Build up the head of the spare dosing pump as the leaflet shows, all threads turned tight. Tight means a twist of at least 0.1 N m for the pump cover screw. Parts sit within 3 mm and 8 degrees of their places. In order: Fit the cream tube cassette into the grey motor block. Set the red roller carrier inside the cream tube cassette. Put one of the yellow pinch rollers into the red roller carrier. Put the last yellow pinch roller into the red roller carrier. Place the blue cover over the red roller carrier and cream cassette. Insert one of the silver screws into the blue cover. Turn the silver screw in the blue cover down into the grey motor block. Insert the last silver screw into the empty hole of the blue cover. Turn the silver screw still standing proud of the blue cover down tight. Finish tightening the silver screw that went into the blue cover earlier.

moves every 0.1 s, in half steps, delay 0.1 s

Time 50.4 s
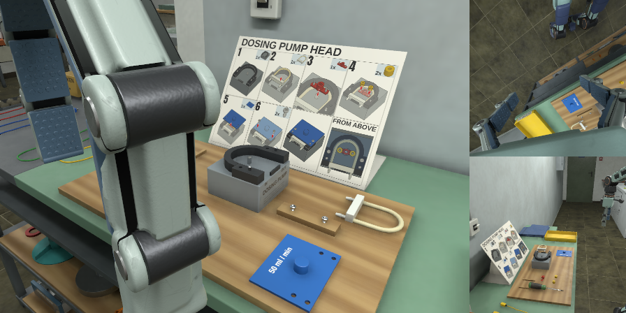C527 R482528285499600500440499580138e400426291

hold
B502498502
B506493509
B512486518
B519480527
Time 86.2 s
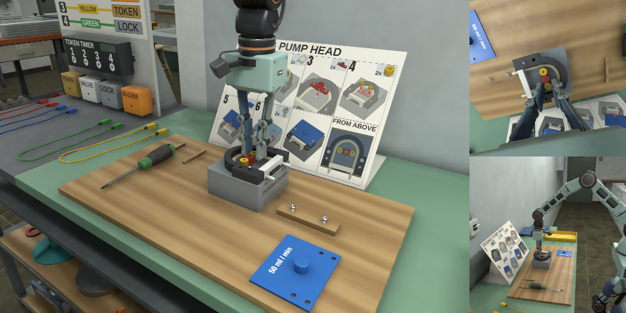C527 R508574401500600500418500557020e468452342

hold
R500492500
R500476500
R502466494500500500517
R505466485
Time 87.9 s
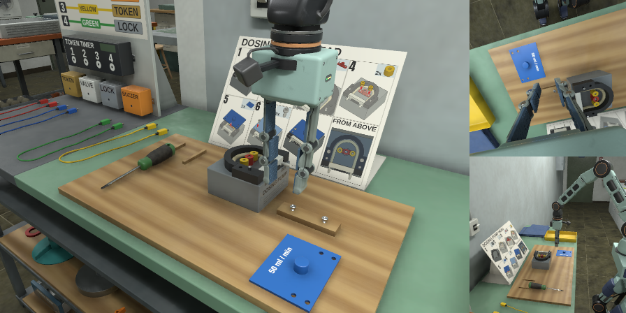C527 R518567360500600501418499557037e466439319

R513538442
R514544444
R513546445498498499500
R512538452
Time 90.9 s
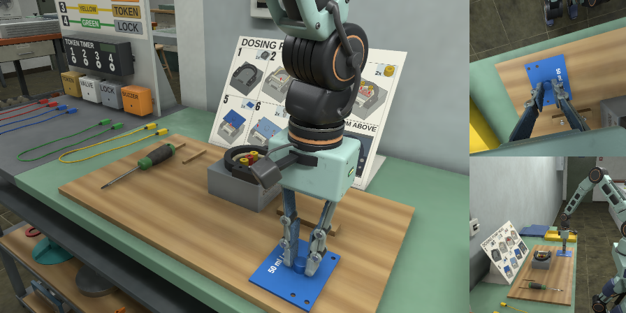C527 R523589342500600500418500557020e478447316

R498440499e473470476
R500428500e464466474
R500430500
R499444504
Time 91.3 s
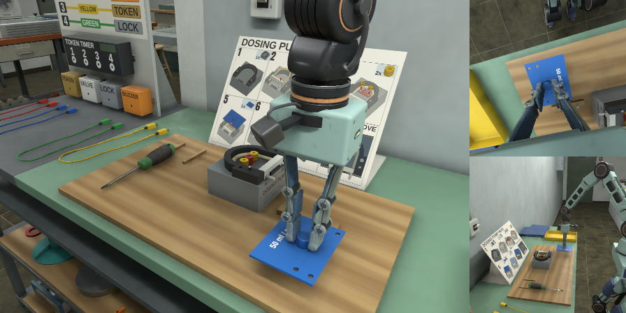C527 R523575342501600500418500557020e472441312

R498456511
R496464517
R492470525
R491476532
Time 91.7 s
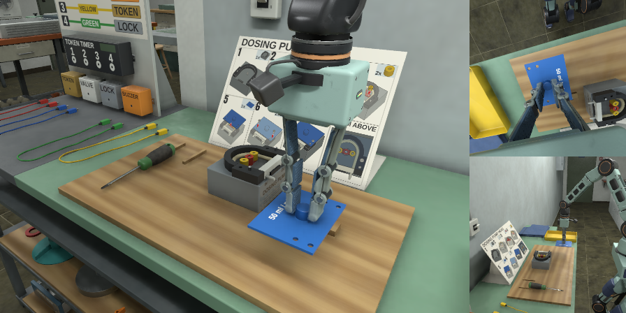C527 R522566345500600500418500557020e466437311

R488484538
R486490546
R483496559
R480502572
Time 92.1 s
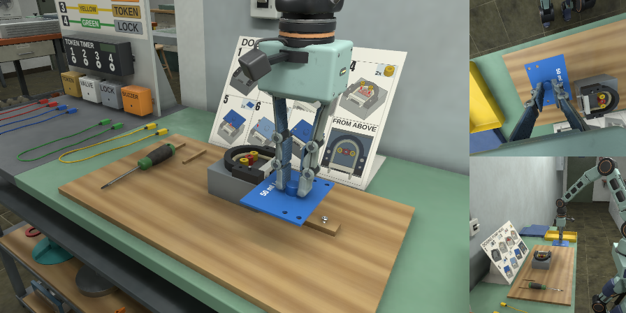C527 R519562354500600500418500557020e464436314

R476504585
R472504593
R471504594
R471502594
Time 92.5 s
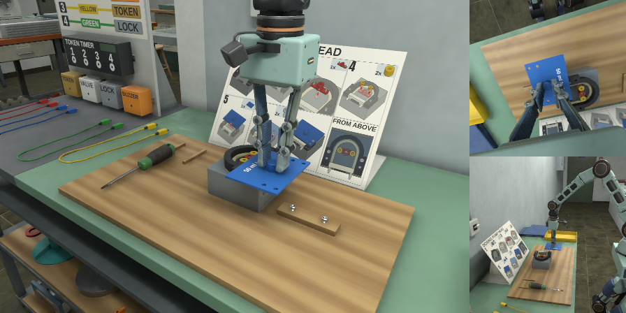C527 R513563373500600499418501557020e464439323

R472502593
R474502588503502500500
R481502571
R485502548
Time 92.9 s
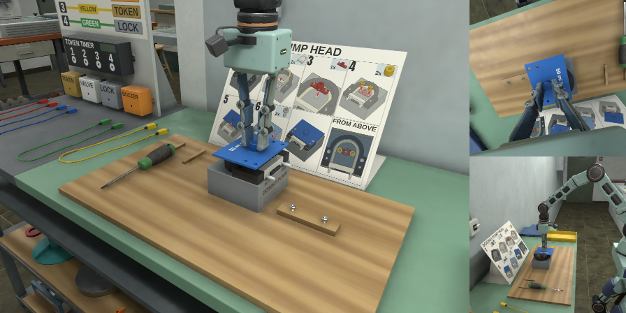C527 R507564393500600499418501557020e464443333

R492500525
hold
hold
hold
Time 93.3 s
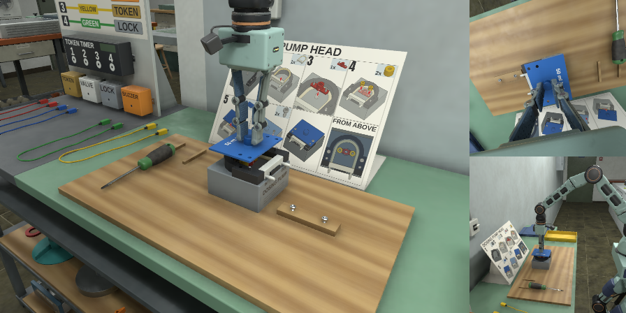C527 R505564398500600500418500558020e464445337

R500512500
R500522500
R500522500498498499500
R500514500
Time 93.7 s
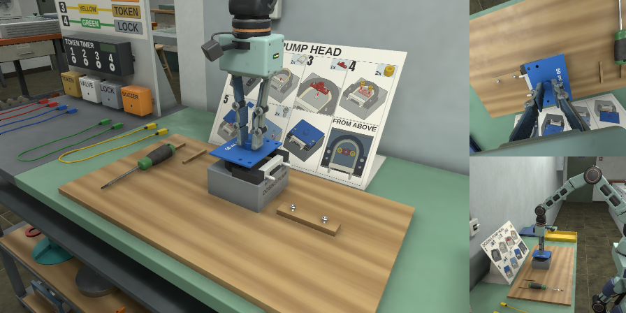C527 R506567398500600500418500557020e464446337

R500512500
R501512498
hold
R500502500
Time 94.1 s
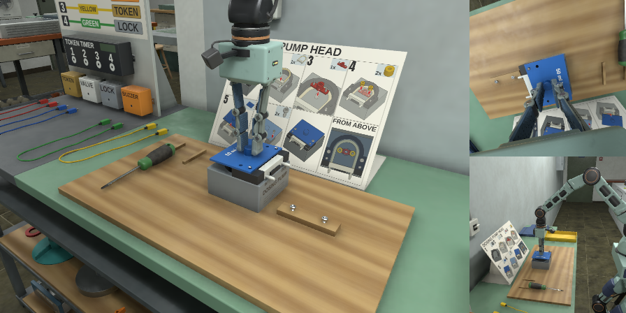C527 R506569398501600500418501557020e465447339

hold
hold
R500502500500500500510
R500502500500500500509
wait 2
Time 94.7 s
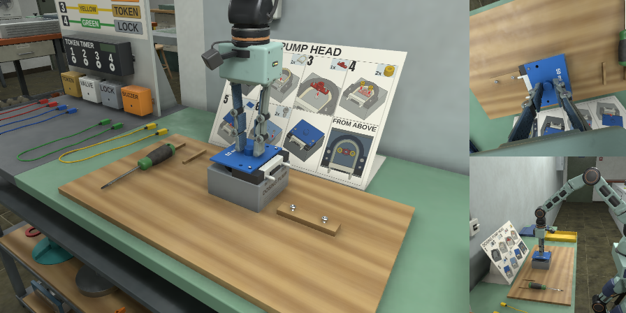C527 R506570398501600500418501557029e465448339

R501492498
R503480497
R507472492500500500495
R516474485
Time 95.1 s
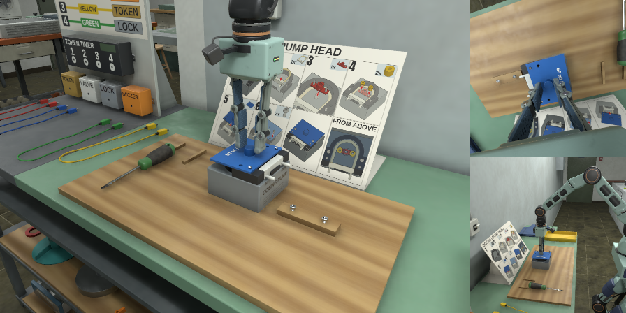C527 R506567397501600500418501557027e465447338

R526480473
R537486461
R547492448
R558498439
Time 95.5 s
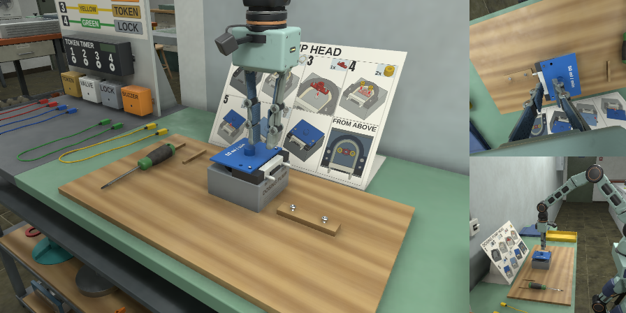C527 R513563390501600500418501557024e465445334

R555502439
R546504450
R540508458
R534514464
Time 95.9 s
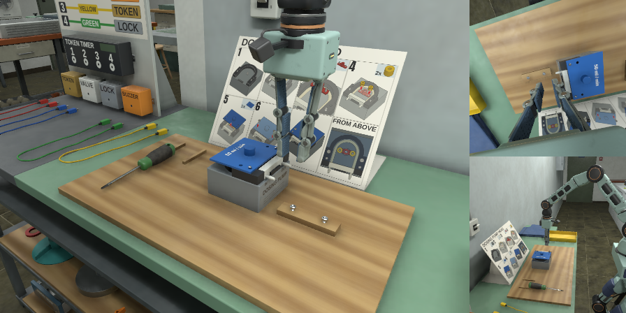C527 R524563378501600500418500557024e470445328

R532522467
R529528470500500500500
R526538470
R524546473e532524491
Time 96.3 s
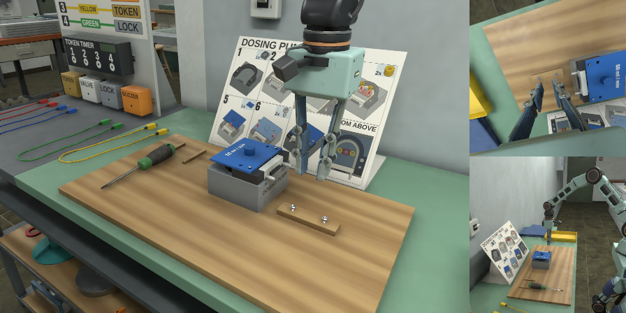C527 R531569371500600500418500557024e474448325

R521548479
R519546482500502500500
R513534488
R505516494500500500500
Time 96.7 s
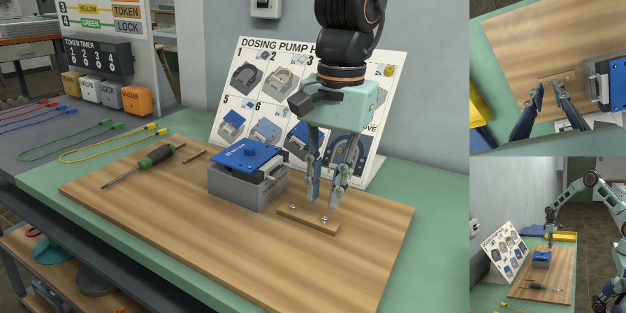C527 R535579366500600500418500557024e480453324

hold
hold
hold
R502518501
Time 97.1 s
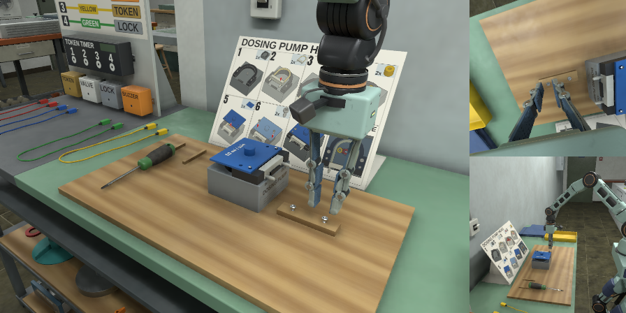C527 R536580366500600500418500557024e481454324

R502536501
R500540500
R500530500
R500516500
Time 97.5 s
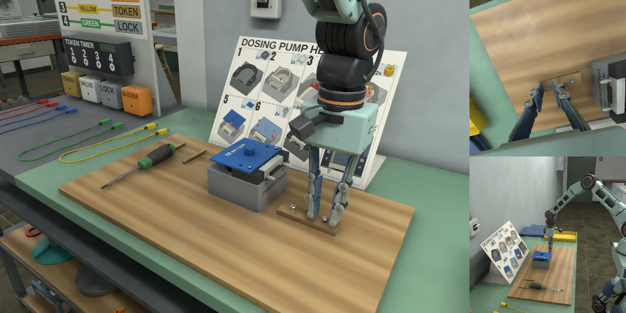C527 R536586366500600500418500557024e484457326

R500506500
hold
R500500500500500500476
hold
hold
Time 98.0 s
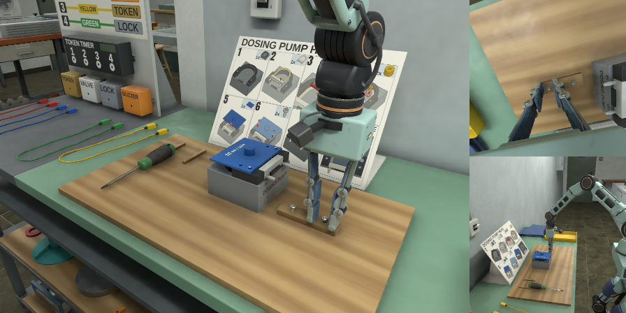C527 R536588366500600500418500557024e484458326

hold
hold
hold
hold
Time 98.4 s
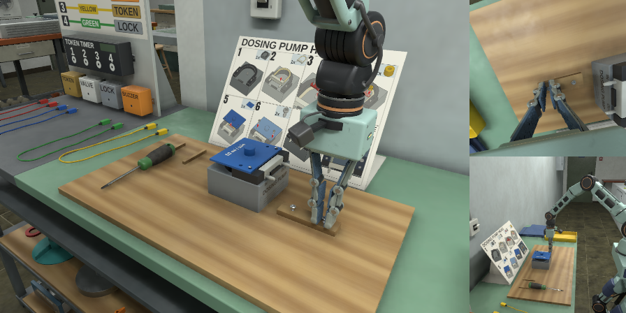C527 R536588366500600500418500557010e484458326

hold
R499482502
R496462505500502500500
R492438512500508500500
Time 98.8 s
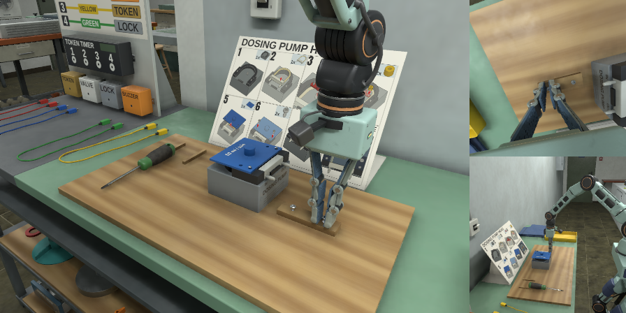C527 R536587366500600500418500557009e484458326

R489424519500514500500
R486428522500518500500
R486440522500518500500
R486454525499516502500
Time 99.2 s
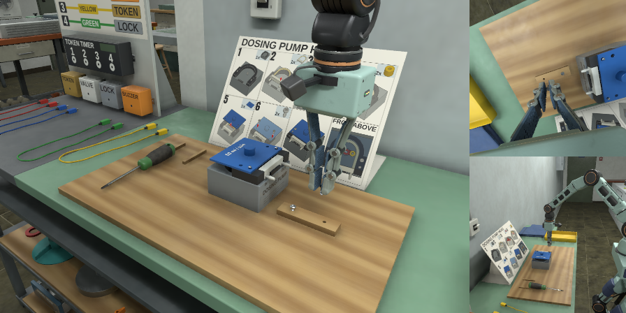C527 R534572370501600500424500565009e477450325

R485460529499516502500
R482470532500514500500
R480476535500514500500
R476486540502514501500
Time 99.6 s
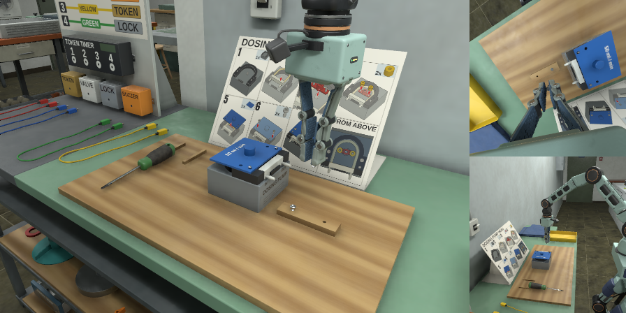C527 R530563376500600500432500573009e472447328

R475492544502516501500
R469498557500518500500
R462502571500522500500
R457506577500524500500
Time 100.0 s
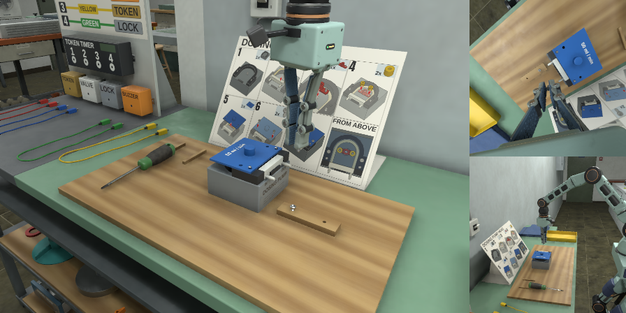C527 R524560386500600500442500581009e469447333

R457506577501524498500
R463504564501518498500
R475502544502508501500
R487500524502502501500
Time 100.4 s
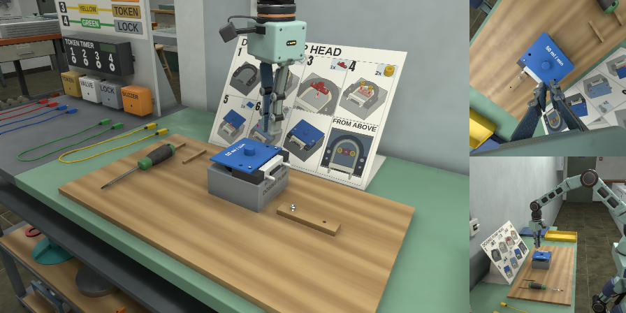C527 R515562402501600499456501590009e465450342

R496500507
hold
hold
R500516500
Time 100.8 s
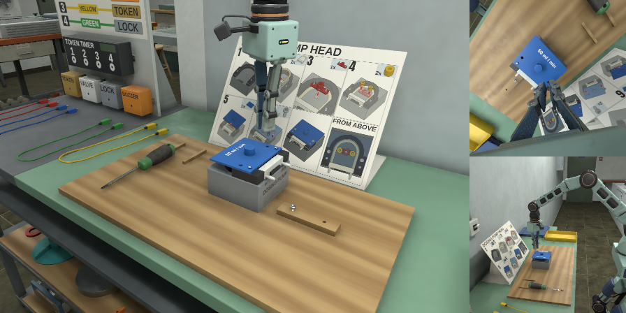C527 R513562405500600500457500590009e464450344

R500528500
R500530500
R500520500
R500514500
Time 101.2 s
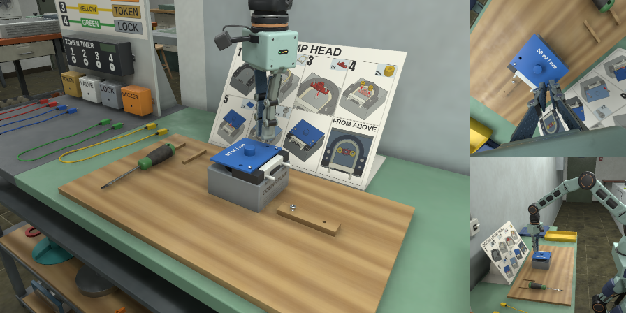C527 R513566405500600500457500590009e465452345

R500512500
R500512500
R500512500
R500510500
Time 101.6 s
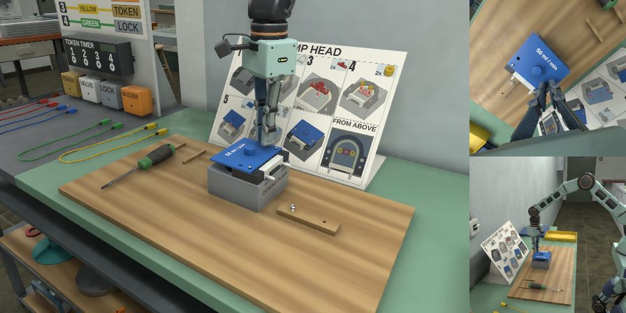C527 R513569405500600500457500590009e466453346

R500506500
hold
hold
R500504503500548500500
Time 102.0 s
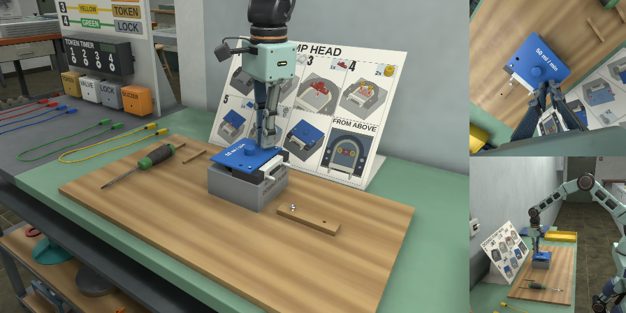C527 R513570405500600500457500590009e466454346

R499504507500598500500
R501504508500614500500
R502504507502616501500e482506521
R505504507502616501500
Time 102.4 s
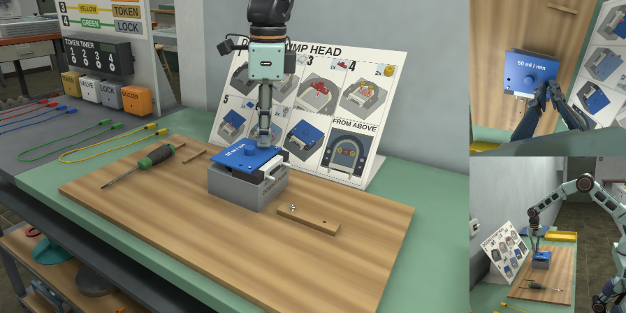C527 R513570406500600500523500597009e463454350

R505504507500614500500
R506504505500614500500
R507504504501616498500
R507504501500616500500
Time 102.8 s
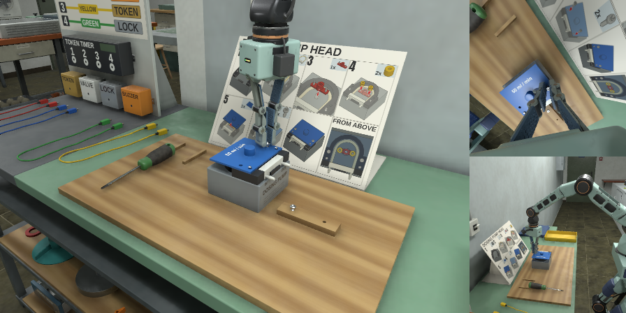C527 R514570407499600500589500546009e458456355

R507504501500600500510
R502504501500518500506
R497504500498430499500
R493502499500390497500
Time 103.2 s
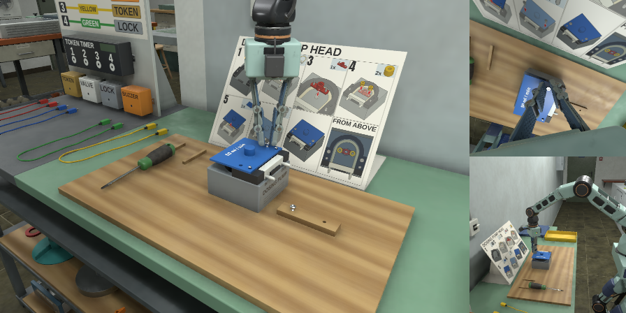C527 R515570408500600500599500511018e455458359

R493504496500382500493
R494504495500382500496
R497498495500382500500e529488467
R497498492500382500500
